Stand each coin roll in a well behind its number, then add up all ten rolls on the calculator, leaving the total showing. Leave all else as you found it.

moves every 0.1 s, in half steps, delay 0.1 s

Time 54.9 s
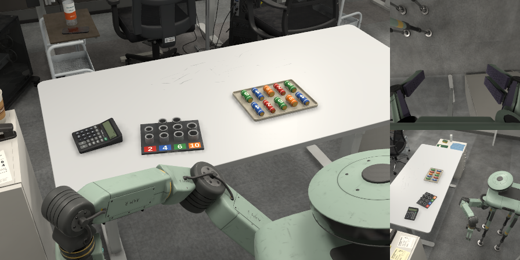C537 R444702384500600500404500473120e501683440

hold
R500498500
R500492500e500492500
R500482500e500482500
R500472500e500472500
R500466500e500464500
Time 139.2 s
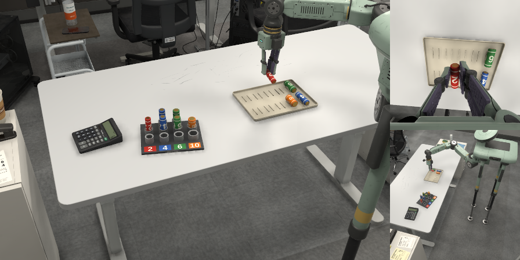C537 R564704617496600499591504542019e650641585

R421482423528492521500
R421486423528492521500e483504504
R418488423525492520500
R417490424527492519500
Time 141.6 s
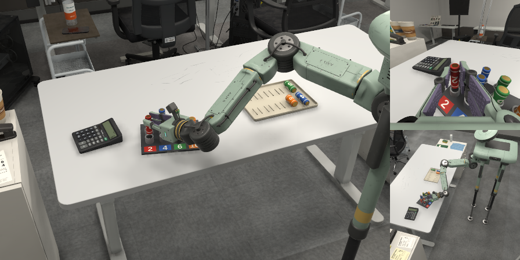C537 R461710545431525567570500572019e566656557

hold
hold
hold
R501510504
R501520504
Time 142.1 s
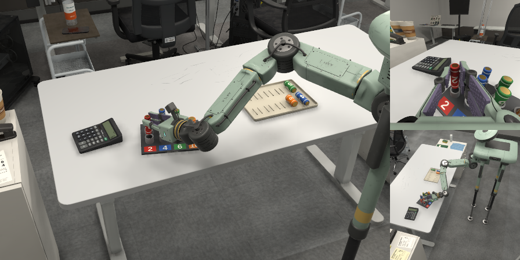C537 R461711545430526567569500572019e566657557

R501520502
R500516500
R500512500
R500514500
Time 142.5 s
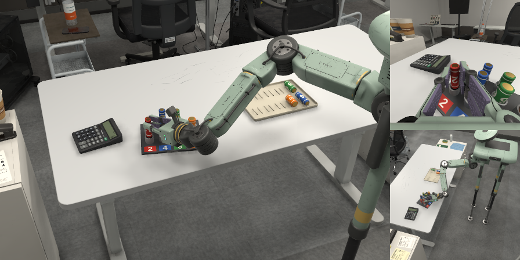C537 R461715546431526567570500572019e566659557

R501518502
R501520502
R501516502502500499500
R501514502
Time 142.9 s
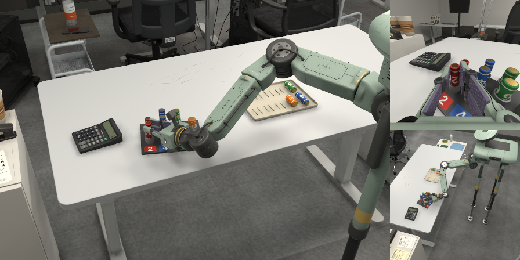C537 R461718546430526567569500572019e565661557

hold
hold
hold
R500500503500502500514
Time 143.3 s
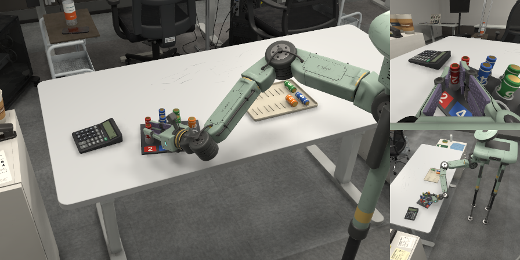C537 R461720546430526567569500572019e565663557

hold
hold
hold
hold
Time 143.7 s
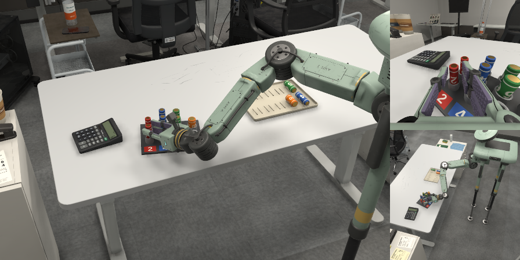C537 R461720546431526567570500572033e565663557

hold
R505490496e499488498
R512474487e505474503
R529458488497500497500
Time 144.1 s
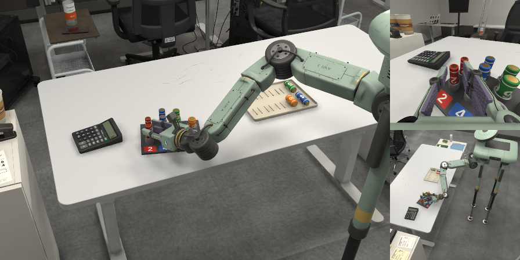C537 R462718546431526567570500572033e565662557

R548450501492502494500
R566446522487504490500
R585462538477506485500
R594476548472508482500e587454565
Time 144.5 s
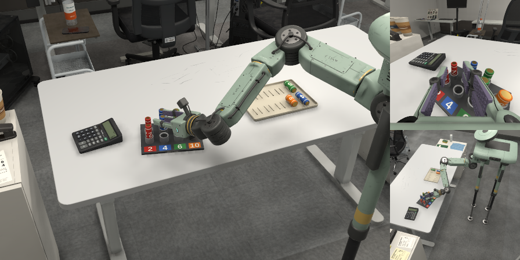C537 R474708547433535566571501571033e572653563

R594486551470508481500e592458558
R598490553472508479500e601466556
R598496553472508479500e605474549
R596498554470508481500
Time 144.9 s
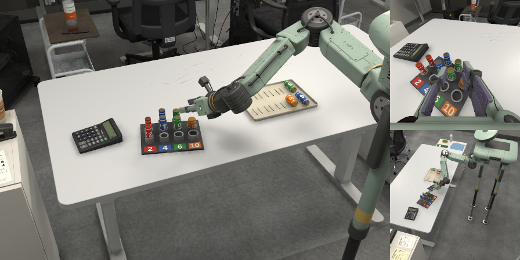C537 R495705558443557559575506566033e592644576

R596498554470510481500
R597498551470508481500
R599500555470508481500
R596502554470508481500e608492513
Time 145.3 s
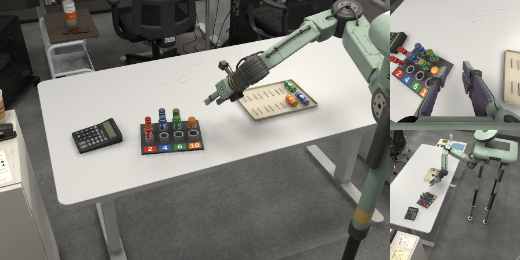C537 R516705569456576548580509560033e616641584

R596504554470508481500
R598504553470508481500
R599506555469508479500
R596506554470508481500e580510492
